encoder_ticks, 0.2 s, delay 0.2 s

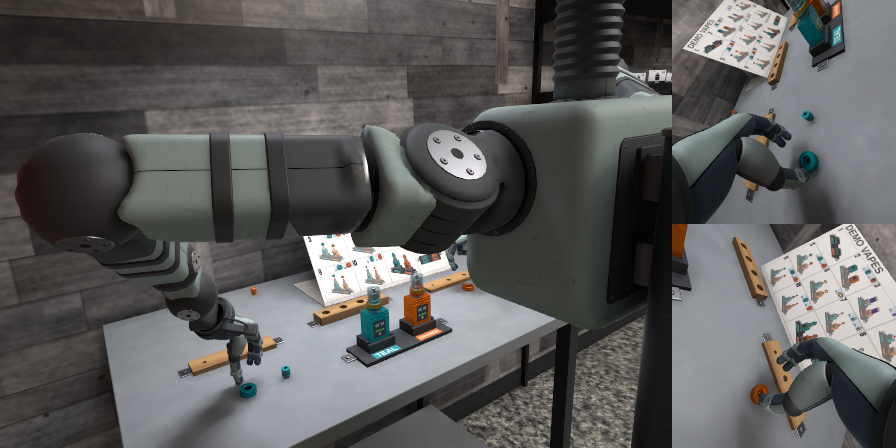R joints 129 43 4 112 -5 6 -67, 484 -276 71, 1 0 -100, 87 50 0, 43, tips 12 11 104, 20 67 106, 5 67 105, -8 34 55. L joints 135 78 14 114 21 -6 -105, 409 324 52, -1 -1 -100, -72 70 0, 42, tips 13 -12 105, 20 -67 105, 6 -67 106, -8 -34 55. Torso joints 806. Base. Camera -240 497 451, 85 -48 -24, -50 -86 -7
3515,2534,2097,3322,1990,2120,1284,43,12,11,104,20,67,106,5,67,105,-8,34,55,3586,2932,2203,3344,2292,1976,859,42,13,-12,105,20,-67,105,6,-67,106,-8,-34,55,806,0,0,2048

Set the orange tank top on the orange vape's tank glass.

3460,2549,2093,3258,1954,2087,1249,44,12,11,104,20,67,106,6,68,105,-8,34,55,3587,2933,2203,3344,2293,1977,858,43,13,-12,105,20,-67,105,6,-67,106,-8,-33,56,806,0,0,2048
